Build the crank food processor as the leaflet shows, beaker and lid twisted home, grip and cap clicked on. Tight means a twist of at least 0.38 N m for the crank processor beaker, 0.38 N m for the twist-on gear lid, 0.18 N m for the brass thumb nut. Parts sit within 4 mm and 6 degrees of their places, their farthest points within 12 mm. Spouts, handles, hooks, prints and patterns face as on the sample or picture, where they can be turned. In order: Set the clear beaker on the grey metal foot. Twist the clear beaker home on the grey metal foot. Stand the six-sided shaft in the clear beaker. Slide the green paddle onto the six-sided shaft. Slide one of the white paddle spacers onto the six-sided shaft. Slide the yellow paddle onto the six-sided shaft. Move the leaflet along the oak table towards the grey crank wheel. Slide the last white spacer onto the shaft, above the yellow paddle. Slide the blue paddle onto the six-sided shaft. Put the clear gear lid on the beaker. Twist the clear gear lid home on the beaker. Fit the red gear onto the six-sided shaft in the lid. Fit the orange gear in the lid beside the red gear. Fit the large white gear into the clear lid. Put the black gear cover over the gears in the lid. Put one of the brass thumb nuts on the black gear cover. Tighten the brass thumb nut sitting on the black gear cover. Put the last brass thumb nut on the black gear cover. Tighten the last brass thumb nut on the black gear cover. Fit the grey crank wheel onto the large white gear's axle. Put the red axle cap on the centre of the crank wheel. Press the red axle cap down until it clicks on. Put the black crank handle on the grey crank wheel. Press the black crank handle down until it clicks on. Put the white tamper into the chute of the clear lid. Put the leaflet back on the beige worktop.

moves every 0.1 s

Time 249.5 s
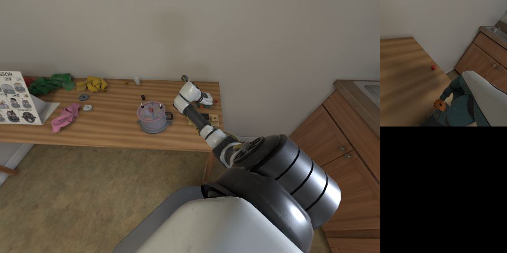C553 R516652401489597521590500544009t516529624i516563626m506544566r490541559l478540554e535621308 E457553

hold
hold
hold
hold
hold
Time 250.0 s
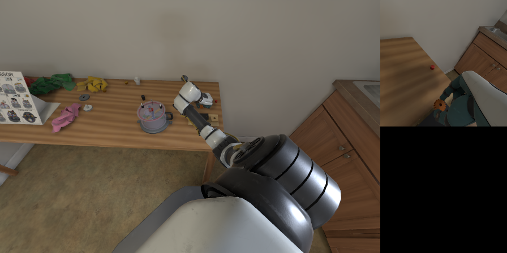C553 R516651401489597522590500544009t516529624i516563626m506544566r490541559l478540554e535621309 E457553

hold
R485492497500499500500
R469486494500497500500
R455481492500496500500
R450480492500496500500
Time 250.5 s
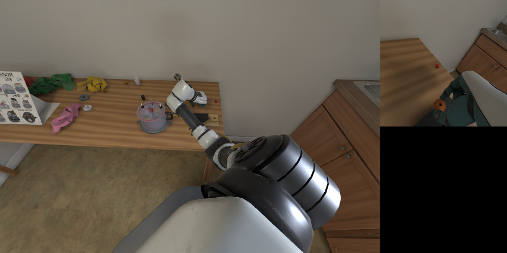C553 R505647399489597521588500547009t516529624i516563626m506544566r490541559l478540554e525622308 E457553

R448479493500495500500
R449479492500495500500
R450478492500495500500
R450478492500496501500
R449478492500496501500
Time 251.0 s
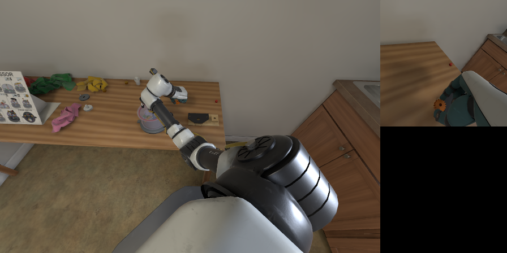C553 R479637396487597520584500554009t516529624i516563626m506544566r490541559l478540554e503617307 E457553

R448480492500495501500
R447483492501495500500
R447488491501495500500
R446495491500495501500
R449503492500495501500
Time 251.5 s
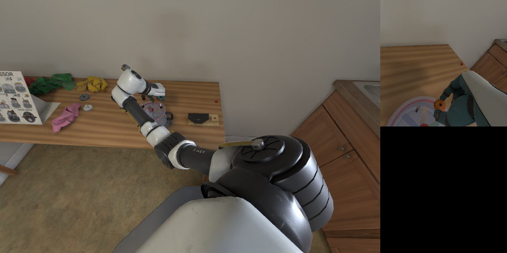C553 R452631392485597519579501561009t516529624i516563626m506544566r490541559l478540554e484608304 E457553

R462513494500496501500
R477520495m500500501r500500501l501500501
R491516497500499500500t500507498i501493498l501500500
Rt500505499i501495499
hold
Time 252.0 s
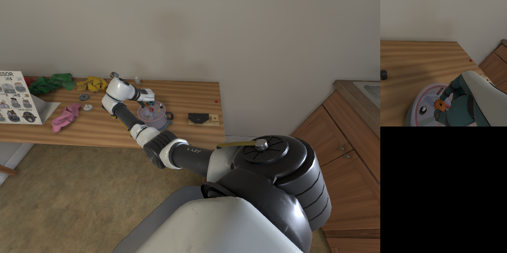C553 R441638390484597518577501564009t516529624i516563626m506544567r490541560l479540554e478604303 E457553

R500498498
Ri500494498l500500501
hold
hold
hold
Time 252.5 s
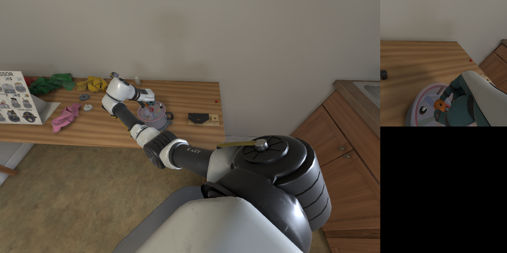C553 R441638390484597518577501564009t516529625i515562625m506544567r490541560l478540555e478604303 E457553

hold
R501499498500502501500
R501501498500505501500
R501503498501507501500
R500503498501505500500
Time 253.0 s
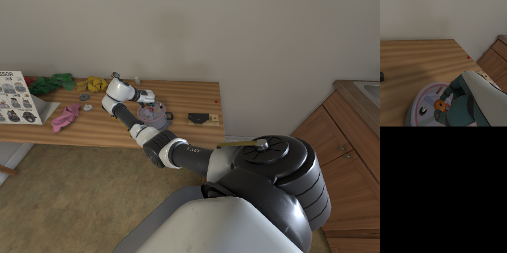C553 R441639390484597520581502558009t516529625i515562625m506544567r490541560l478540555e478603303 E457553

R500503498500502500500
R500503498
R500504499
R500504498
R500503499
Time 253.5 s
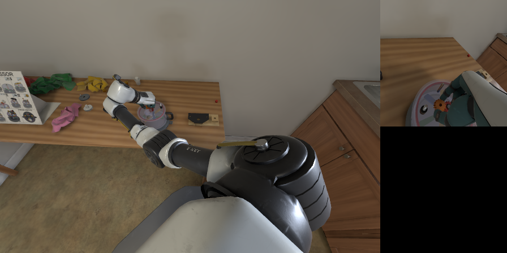C553 R441642390484597519582502558009t516529625i515562625m506544567r490541560l478540555e478603303 E457553

R500503498
R500503498
R500504498
R500503498
hold
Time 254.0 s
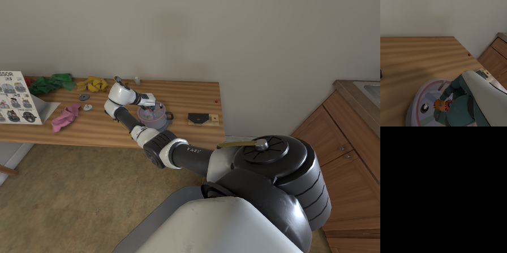C553 R441644390484597520582502558009t516529625i515562625m506544567r490541560l478540555e478604303 E457553

Rt499506499
Rt499507498i501494498r500500499l501500499
Rt499509498i501493498m500500499
Rt500507499i501494499l500500499
R500498499t500502500i500498500
Rt500498500i500501500m500500501r500500501l500500501
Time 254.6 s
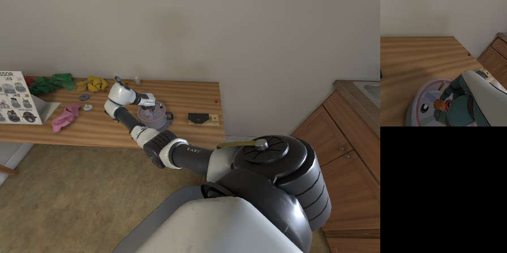C553 R441644390484597519582502558009t516529625i515563626m506544566r490541559l478540554e478604303 E457553

R500497499t500496500i500503500m500500501
R500496499t500495500i500505500
R501489498t500497500
R501481497m500500502r500500502l500500502
R503472494m500500505r500499503l501499503
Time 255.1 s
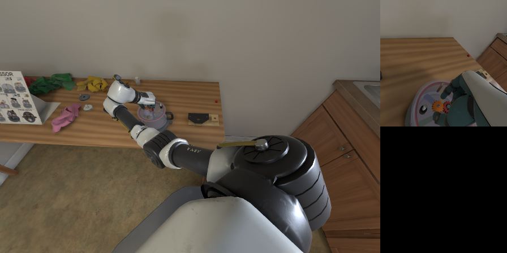C553 R441641390484597519582502558016t515524625i515568626m507544568r490541561l478540555e478604303 E457553

R505468492t500501500m500500505r500498503
R506470491m500499503r500499503l501499503
R505476492m500500502l500500502
R503485495
Rr500500501
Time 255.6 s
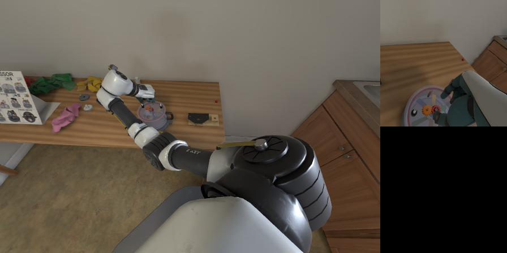C553 R443628387484597519581502558016t516525625i515568626m507543573r490540565l479539559e478604302 E457553

Rm500500501
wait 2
Rt499499500i500502500m499500501
Rt499491501i501512502m499501512
Rt499478501i503524501m498511532
Rt500469499i506530499m498540546
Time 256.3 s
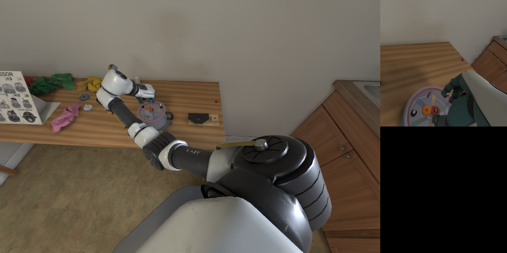C553 R444628387484597519582502558032t514516626i516581627m506544589r490540566l478539559e478604302 E457553

Rt501472497i506524497m500559536
Ri505514497m502546516
Rm502527502
Rm501510500
hold
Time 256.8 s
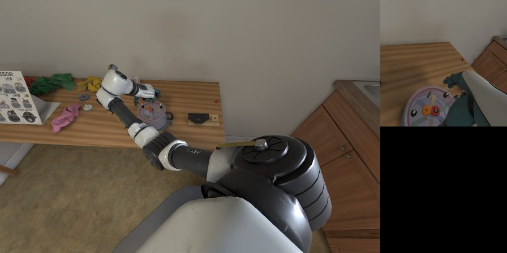C553 R444628387484597519582502558096t515488623i523606624m506605625r490540566l478539559e478604301 E457553

hold
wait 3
B502500501
B506501502
B511501504
B517502506
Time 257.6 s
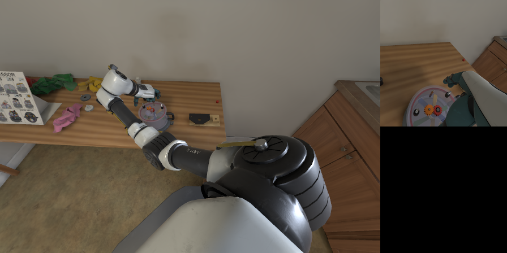C553 R443628387484597520582502558096t515488623i523606624m506606625r490540566l478539559e476604303 E457553

B522503508
R498500500 B526503510
B530503512
B535504513
B538505514
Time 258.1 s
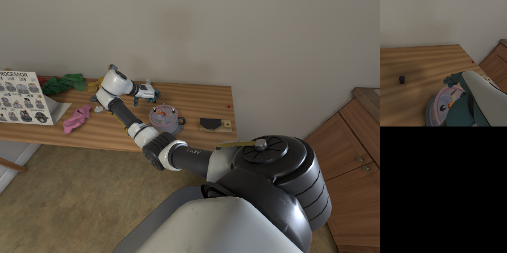C553 R443628387484597520582502558096t515488623i523606624m506606625r490540566l478539559e477604302 E457553

B541505515
B543505517
B545506517
B546506517
B547506518
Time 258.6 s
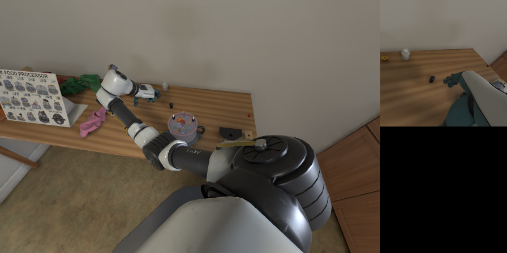C553 R443628387484597519582502558096t515488623i523606624m506606625r490540566l478539559e477604301 E457553

B547506518
B548506518
B546505517
B545505517
B542505516
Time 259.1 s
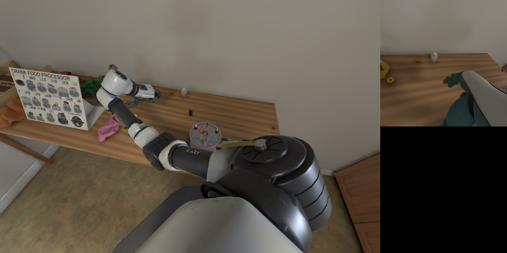C553 R444628386484597519582502558096t515488623i523606624m506606625r490540566l478539559e478604301 E457553

B540505515
B537505514
B533504513
B530504511
B525503509
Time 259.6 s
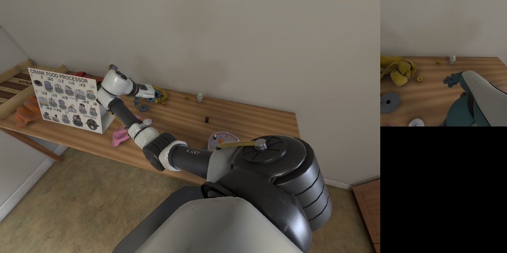C553 R444628386484597519582502558096t515488623i523606624m506606625r490540566l478539559e478604301 E457553

B520502507
B515502506
B511501504
B505500502
hold
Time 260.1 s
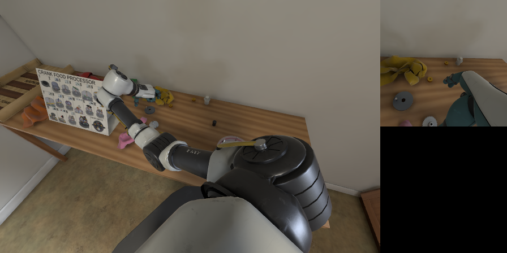C553 R444628386484597519582502558096t515488623i523606624m506606625r490540566l478539559e479605301 E457553

hold
hold
hold
hold
hold
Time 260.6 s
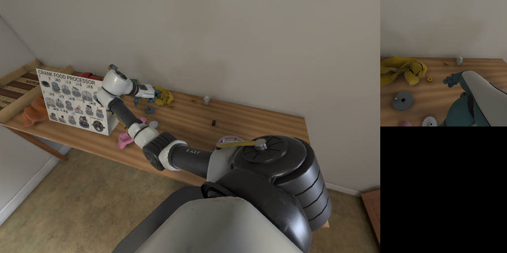C553 R443628387484597519582502558096t515488623i523606624m506606625r490540566l478539559e478604302 E457553

hold
hold
hold
hold
hold
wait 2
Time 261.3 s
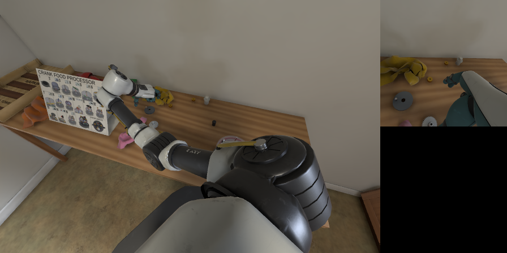C553 R444628387484597519582502558096t515488623i523606624m506606625r490540566l478539559e478604301 E457553

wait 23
R500499498500499500500t500502501i500499501m500499500
R500505497499495498500t500517501i500484501m500488500
R500513496498490497500i500485501
R500519496497486495500i500489500m500488500
R500522495497484495500t499511500i500490500m500488500
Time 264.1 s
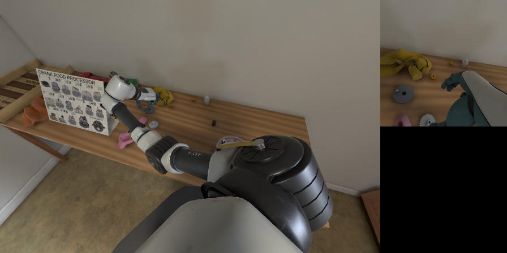C553 R444635386487598514572500570071t516505624i523590626m506593625r490540566l478539559e479607300 E457553

R500524495497483495500t499515500i500488500m500488500
R500525494497483495500t500514500i500489500m500488500
R500524494497483494500t500511500i500489500m500488500
R500524494497483494500t500508500i500489500m500488500
R500524494497483494500t500501500i500494500m500495500
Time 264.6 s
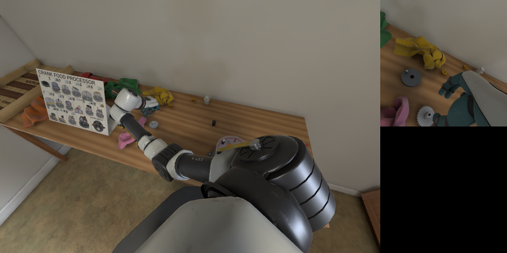C553 R444648383494600505548499588034t515523624i523571626m506573625r490540566l478539559e484613296 E457553

R500523494497483495500t500502500i500496500m500495500
R500521495497485495500t500502499i500498499m500498499
R500515496497489496500t501507499i500495499m500496499r500501498l500500498
R500508497498494498500t500501500i500499500m500499500r500501500l501500500
Rt500503500i500498500m500498500r500500499l501500499
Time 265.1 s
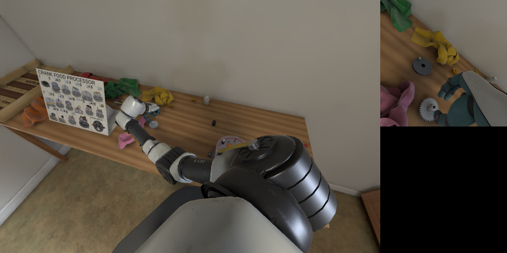C553 R444657381500600499529501596027t515526624i523567625m506569625r490541565l479539559e487616294 E457553

Rt500498501i500502501m500500501r500500501l500500501
Ri500502500
Rr500500501
R500505499t500499500
R500516499501499500500
R500523498
